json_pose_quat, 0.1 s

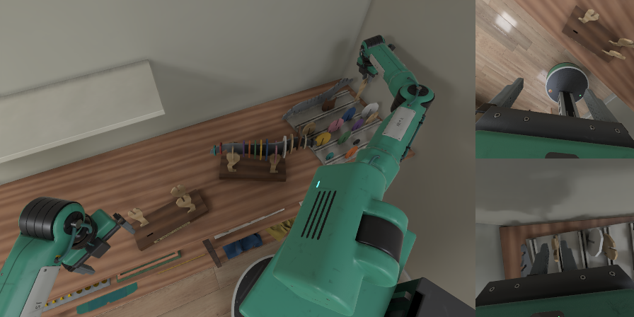R 270 -1003 172, -14 -31 -94, -91 42 0, 22. L 477 252 381, -1 0 -100, 0 -100 0, 110. Base. Camera 122 159 994, 37 -41 -83, -78 -62 -4
{"right": {"position": [0.270, -1.003, 0.172], "rotation": [0.145, 0.530, -0.830, 0.094], "gripper": 0.022}, "left": {"position": [0.477, 0.252, 0.381], "rotation": [0.002, 1.000, 0.000, -0.005], "gripper": 0.110}, "base": [0.000, 0.000, 0.000]}

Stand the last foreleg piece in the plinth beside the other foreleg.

{"right": {"position": [0.270, -1.004, 0.147]}, "base": [0.000, 0.000, 0.001]}
